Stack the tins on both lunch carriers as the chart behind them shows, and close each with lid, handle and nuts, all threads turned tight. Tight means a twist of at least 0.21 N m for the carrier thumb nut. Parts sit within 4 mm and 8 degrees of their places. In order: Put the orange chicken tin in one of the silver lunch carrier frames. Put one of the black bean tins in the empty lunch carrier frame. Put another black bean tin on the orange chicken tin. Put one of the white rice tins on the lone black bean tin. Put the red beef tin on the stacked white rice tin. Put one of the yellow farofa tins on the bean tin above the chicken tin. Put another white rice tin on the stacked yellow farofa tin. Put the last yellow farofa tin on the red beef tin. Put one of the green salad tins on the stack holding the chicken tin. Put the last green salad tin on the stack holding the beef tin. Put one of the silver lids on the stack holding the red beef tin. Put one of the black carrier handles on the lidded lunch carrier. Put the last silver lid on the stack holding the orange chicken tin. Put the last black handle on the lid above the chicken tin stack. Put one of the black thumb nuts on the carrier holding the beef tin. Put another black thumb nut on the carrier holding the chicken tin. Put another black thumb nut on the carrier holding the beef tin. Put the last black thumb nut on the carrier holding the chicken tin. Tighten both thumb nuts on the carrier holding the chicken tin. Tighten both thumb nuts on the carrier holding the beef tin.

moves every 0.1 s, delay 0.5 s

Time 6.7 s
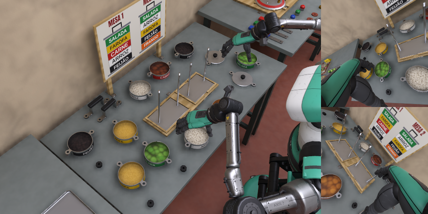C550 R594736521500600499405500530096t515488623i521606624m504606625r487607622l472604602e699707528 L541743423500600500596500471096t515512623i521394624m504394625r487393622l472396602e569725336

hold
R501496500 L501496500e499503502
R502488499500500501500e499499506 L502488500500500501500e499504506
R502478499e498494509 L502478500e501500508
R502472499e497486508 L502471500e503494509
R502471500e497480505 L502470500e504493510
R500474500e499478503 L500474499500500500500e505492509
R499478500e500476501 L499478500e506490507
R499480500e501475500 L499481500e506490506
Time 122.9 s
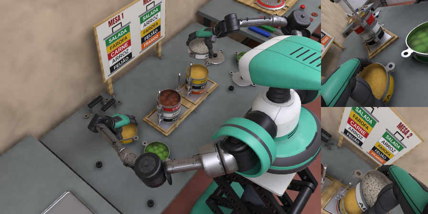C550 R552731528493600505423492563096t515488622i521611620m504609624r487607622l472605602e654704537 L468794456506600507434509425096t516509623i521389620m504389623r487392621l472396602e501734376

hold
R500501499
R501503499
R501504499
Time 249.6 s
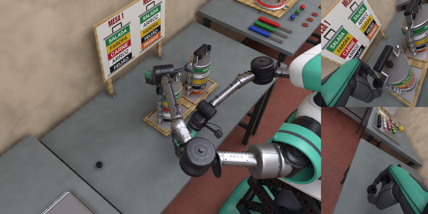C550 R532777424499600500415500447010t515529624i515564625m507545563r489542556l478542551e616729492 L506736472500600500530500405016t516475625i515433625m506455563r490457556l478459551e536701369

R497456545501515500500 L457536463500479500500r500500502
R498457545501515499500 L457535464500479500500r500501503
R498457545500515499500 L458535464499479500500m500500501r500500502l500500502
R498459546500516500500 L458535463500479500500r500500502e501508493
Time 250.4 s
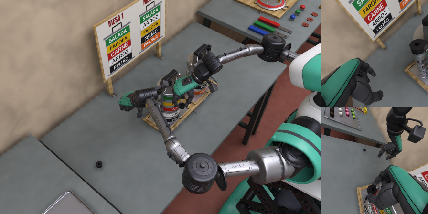C550 R530743459500600500401500487010t515529624i515564625m507545563r489542556l478542551e624712508 L479751449500600501569500427026t515482625i515425625m506456574r490460564l478460557e537706358

R496485556501515500500 L458534465500479501500l500501501e496512516
R497499547501512500500 L461532467500481501500e497513518
R498513535500509500500 L467528473499484501500e497513522
R499518519500505500500 L479523483500490500500
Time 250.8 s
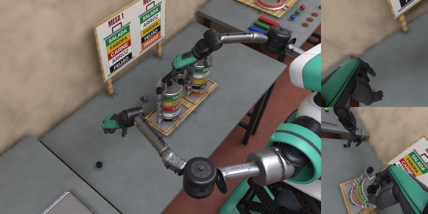C550 R529727479500600499400500509010t515529624i515564625m507545563r489542556l478542551e628705511 L462765434500600500587500450026t515482625i515425625m506456574r490460566l479460559e537709357

R500515508 L490517493500495501500
R501510500 L498509499
R501506499
L501499500500500500500
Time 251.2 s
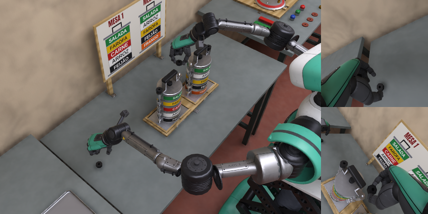C550 R528724500500600500404500528010t515529624i515564625m507545563r489542556l478542551e630701513 L446779420500600500597500476026t515482625i515425625m506456574r490460566l479461560e536714362

hold
R500500500
hold
hold
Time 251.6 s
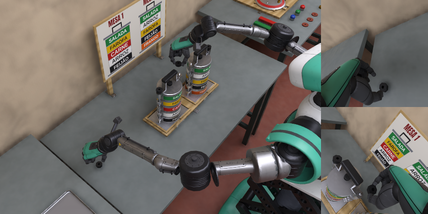C550 R528729503500600500405500530010t515529624i515564625m507545563r489542556l478542551e631704515 L442785417500600500598500483026t515482625i515425625m506456574r490460566l479461560e536718367

R501501499 L500500500500499500500
R501502498 L500502500500497500500
R502504497 L501505500500495500500
R502504496 L501505500500494500500
R502504496 L501505500500494500500
R502503496 L501504499500494500500
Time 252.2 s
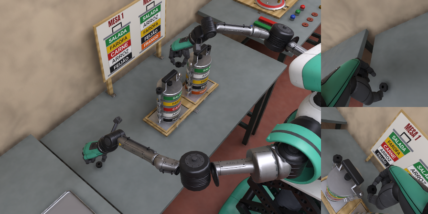C550 R528730503500600500405500530010t515529624i515564625m507545563r489542556l478542551e631705515 L442785417500600500599500483026t515482625i515425625m506456574r490460566l479461560e536718367

R502504496e502498501 L501505499500494500500
R502504496 L501505499500494500500
R502504497 L501505499500494500500
R501506498 L502506499500493500500
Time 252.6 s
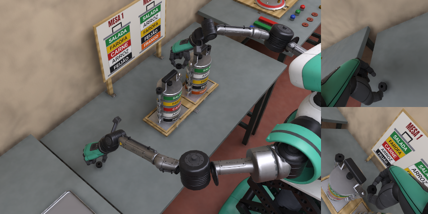C550 R528731502500600500405500530010t515529624i515564625m507545563r489542556l478542551e632705515 L442786417500600500599500490026t515482625i515425625m506456574r490460566l479461560e536718368

R500505499 L501506500500495500500
R500505500 L501506500
R501506500 L500505499
R501506500 L500505499
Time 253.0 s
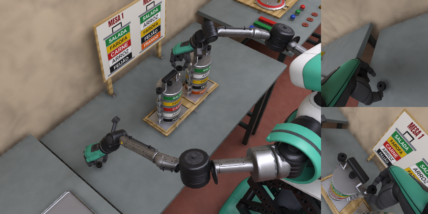C550 R529733500500600500405500530010t515529624i515564625m507545563r489542556l478542551e633705516 L443788416500600500600500498026t515482625i515425625m506456574r490460566l479461560e536718370

R500506500 L500505500
R500505500 L500506500
R500504500 L500506500
L501506500
